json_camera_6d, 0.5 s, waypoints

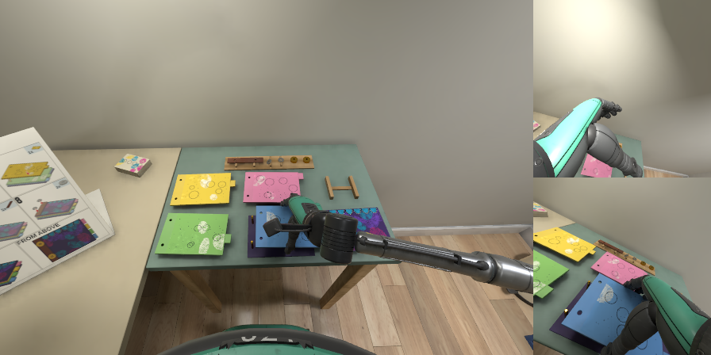R 50 120 569, -25 57 78, -1 -81 59, 96, tips 15 -16 121, 21 109 123, 4 108 125, -12 109 120, -28 100 105. L -59 -260 262, 82 14 55, 36 62 -70, 96, tips 15 12 123, 21 -106 124, 4 -106 125, -13 -107 122, -28 -104 102. Base. Head 0 48. Camera 566, 0 -64 -77
{"right": {"position": [0.050, 0.120, 0.569], "rotation": [-0.969, -0.137, -0.204, -0.011, -0.807, 0.591], "gripper": 0.096, "thumb": [0.015, -0.016, 0.121], "index": [0.021, 0.109, 0.123], "middle": [0.004, 0.108, 0.125], "ring": [-0.012, 0.109, 0.120], "little": [-0.028, 0.100, 0.105]}, "left": {"position": [-0.059, -0.260, 0.262], "rotation": [0.442, -0.770, -0.460, 0.356, 0.621, -0.698], "gripper": 0.096, "thumb": [0.015, 0.012, 0.123], "index": [0.021, -0.106, 0.124], "middle": [0.004, -0.106, 0.125], "ring": [-0.013, -0.107, 0.122], "little": [-0.028, -0.104, 0.102]}, "base": [0.000, 0.000, 0.000], "head": [-0.002, 0.834]}

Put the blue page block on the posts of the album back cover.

{"right": {"position": [0.027, 0.123, 0.570], "rotation": [-0.975, -0.113, -0.194, -0.025, -0.806, 0.591], "gripper": 0.094, "thumb": [0.014, -0.008, 0.122], "index": [0.020, 0.101, 0.126], "middle": [0.004, 0.101, 0.125], "ring": [-0.012, 0.103, 0.122], "little": [-0.028, 0.101, 0.104]}, "left": {"position": [-0.060, -0.260, 0.262], "rotation": [0.441, -0.770, -0.460, 0.356, 0.621, -0.698], "gripper": 0.096, "thumb": [0.015, 0.012, 0.123], "index": [0.021, -0.106, 0.124], "middle": [0.004, -0.106, 0.125], "ring": [-0.013, -0.107, 0.122], "little": [-0.028, -0.104, 0.102]}, "base": [0.000, 0.000, 0.000], "head": [-0.005, 0.833]}
